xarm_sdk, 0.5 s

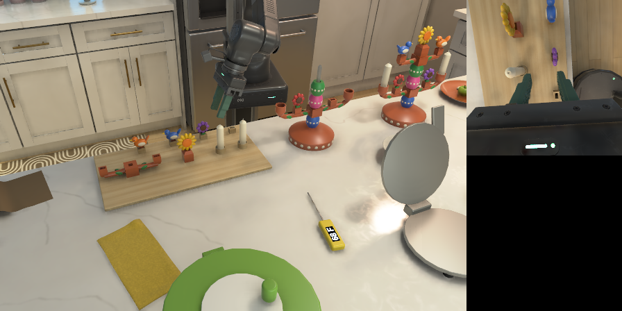R 555 -216 1029, 8 -37 -93, -98 -20 0, 42. Base. Camera 1571 -359 1613, -79 15 -59, 18 98 0
arm.set_servo_cartesian([554.5, -216.1, 1028.6, -179.8, -22.0, -78.8])
arm.set_gripper_position(326)
base.move(0.0, 0.0, 0.0)

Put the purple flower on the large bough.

arm.set_servo_cartesian([541.0, -263.2, 1010.0, -179.9, -24.9, -78.3])
base.move(0.0, -0.1, 0.0)
